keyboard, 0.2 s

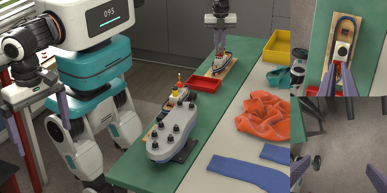R -303 594 810, 0 100 0, -71 0 -71, 128. L 270 746 1569, 0 100 0, 99 0 -15, 13. Base. Camera 1641, -4 52 85, 100 7 0

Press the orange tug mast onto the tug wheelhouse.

L> r2 x13
